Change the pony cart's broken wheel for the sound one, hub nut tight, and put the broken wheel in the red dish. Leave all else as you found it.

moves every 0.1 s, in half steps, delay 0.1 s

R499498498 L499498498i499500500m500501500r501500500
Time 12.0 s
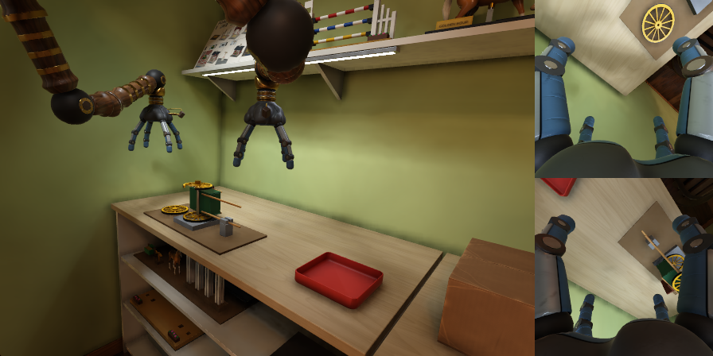C511 R497529477500600500428500569196t500390679i609500679m500609679r391500679e501465373 L379531565500600500572500431195t500610679i610500679m500390679r390500679e352494470

R502504496500508500500t500506500i494500500m500494500r506500500 L506500491500510500500t500494500i494500500m500506500r506500500
R507510493500522500500t500512500i489500500m500489500r511500500 L514502481500524500500t500488500i488500500m500512500r512500500
R512518490500532500500t500511500i489500500m500489500r511500500 L525504472500534500500t500489500i489500500m500512500r512500500
R517524486500534500500t500509500i489500500m500489500r511500500 L534506464500536500500t500491500i489500500m500511500r511500500
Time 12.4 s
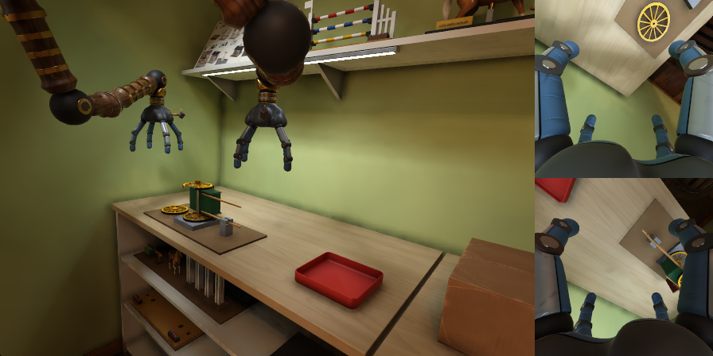C511 R498530477500600500436500577182t500399679i601500679m500601679r399500679e500466372 L381532563500600500563500423182t500601679i601500679m500399679r399500679e351495469

R519530485502534499500t500506500i489500500m500489500r511500500 L539508458500536500500t500494500i489500500m500511500r511500500
R522532486502534499500t500505500i489500500m500489500r511500500 L545510455500536500500t500495500i489500500m500511500r511500500
R522534486500532500500t500505500i489500500m500489500r511500500 L546510454500536500500t500494500i489500500m500511500r511500500
R522532486500532500500t500507500i489500500m500489500r511500500 L546512454500536500500t500493500i489500500m500511500r511500500
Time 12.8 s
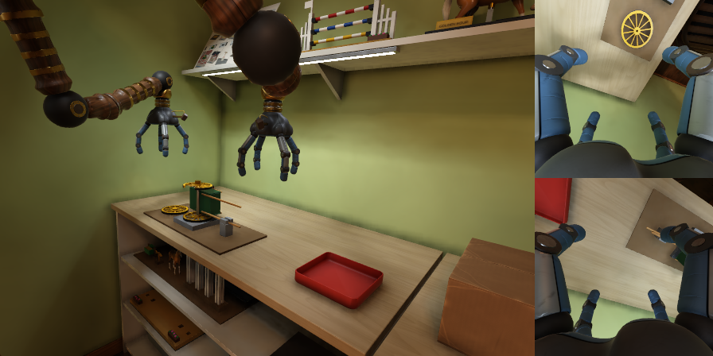C511 R503537474499600500458500591161t500408679i588500679m500588679r412500679e496471370 L390534554500600500539500408160t500592679i588500679m500413679r413500679e351497463

R517530486499534498500t500508500i489500500m500489500r511500500 L546512454499536498500t500492500i489500500m500511500r511500500
R516524487499534498500t500508500i496500500m500496500r504500500 L546510454499536498500t500492500i489500500m500511500r511500500
R512516492502532499500t500508500i496500500m500496500r504500500e493508500 L545510452500534500500t500491500i489500500m500512500r512500500
R507512493502532499500t500505500i500500499m500500499r500500499e493506500 L545510452500534500500t500491500i488500500m500512500r512500500
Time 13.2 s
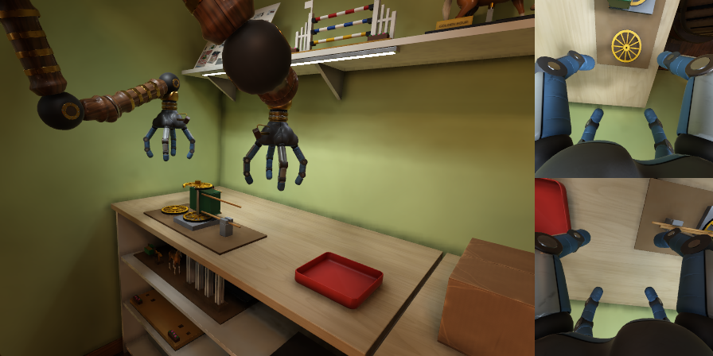C511 R507544472499600499483501599141t500417679i578500679m500578679r422500679e493475368 L401537544500600500512500401137t500583679i575500679m500426679r426500679e351498458

R504506495500524500500t500504500i487500499m500487499r513500499 L546510454499536498500t500491500i488500500m500512500r512500500
R501502497500510500500t500500499i499500500m500499500r501500500 L545512455499536498500t500491500i488500500m500512500r512500500
Rt500500499i499500500m500499500r501500500 L545512452500536500500t500490500i488500500m500512500r512500500
Rt500503500i505500500m500505500r495500500 L545510452500536500500t500488500i488500500m500512500r512500500
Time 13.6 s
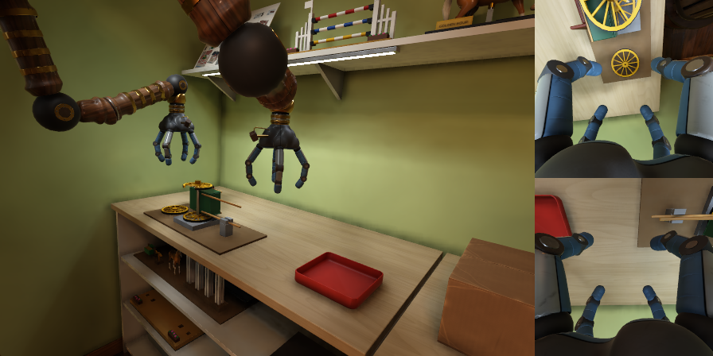C511 R508545471499600500497500600131t500421679i572500679m500572679r428500679e491476368 L411540534500600500484500401112t500571679i561500679m500440679r440500679e351499454

L546510454499536498500t500488500i487500500m500513500r513500500
L546510454499534498500t500488500i487500500m500513500r513500500
L546510454500534500500t500487500i487500500m500513500r513500500
L543512453500536500500t500487500i487500500m500513500r513500500
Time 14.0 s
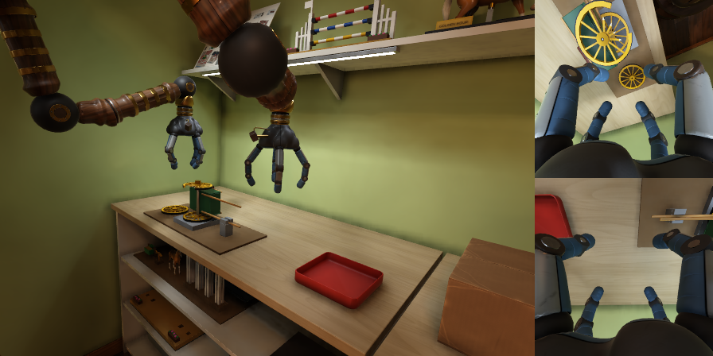C511 R508545471499600500497500600132t500424679i575500679m500575679r425500679e491476368 L422542523500600500458500409082t500556679i546500679m500455679r455500679e352500451

L542512454499536498500t500487500i487500500m500513500r513500500
L543510456499536498500t500487499i487500499m500512499r512500499
L539508461500536500500t500487499i493500499m500507499r507500499
L532506468500536500500t500487500i495500500m500505500r505500500
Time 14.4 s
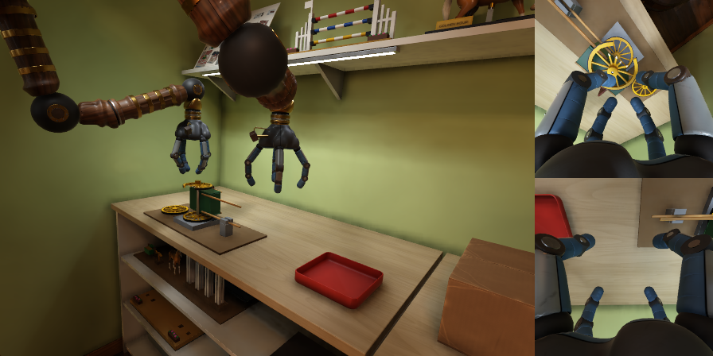C511 R508545471499600500497500600132t500424679i575500679m500575679r425500679e491476368 L432545514500600500434500425050t500539679i531500679m500470679r470500679e353500450

L523506476499536498500t500497500i498500499m500502499r502500499
L515504483499534498500t500494497i486500495m500513495r513500495
L507500488499524498500t500497500i499500500m500501500r501500500
L501498494500512500500t500494498i493500497m500507497r507500497
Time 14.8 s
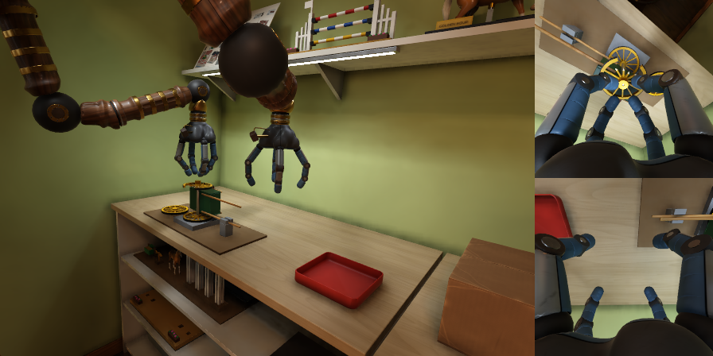C511 R508545471499600500497500600132t500424679i575500679m500575679r425500679e491476368 L437547509500600500417500444033t500530677i523500677m500477677r477500677e354500449

Lt500486494i484500491m500516491r516500491
Lt500500501i504500502m500496502r496500502
Lt500499500i499500500m500500501r500500501
Lt500507504i513500506m500487506r487500506
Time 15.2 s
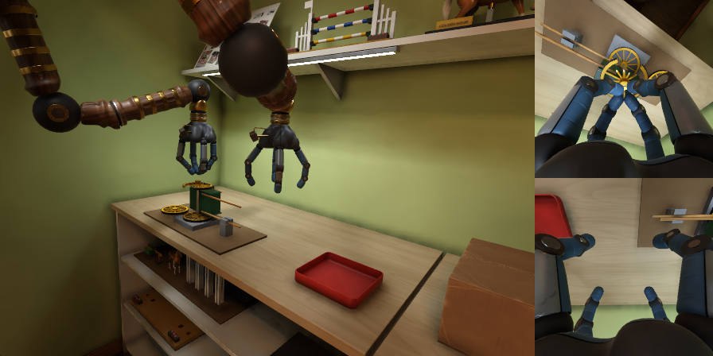C511 R508545471499600500497500600132t500424679i575500679m500575679r425500679e491476368 L437547508499600500415500447020t500523676i517500675m500483675r483500675e354500449

Lt500503502
R496496498 L497496499i507500503
hold
L497498499
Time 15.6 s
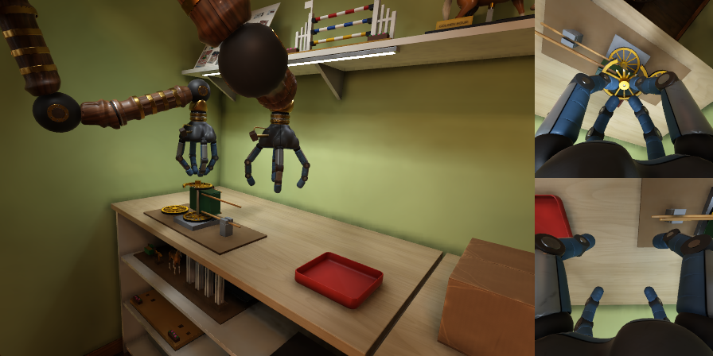C511 R508545471499600500497500600132t500424679i575500679m500575679r425500679e491476368 L437546509499600500415500447034t500527679i526500679m500474678r474500678e354500449

hold
R497498499
hold
R500498496 L500498496 B500500501
R502498489500502500500 L505498492 B501500504
R505498482500504500500 L508500490499502498500 B501500506
R508498479 L512500490499504498500 B501501508
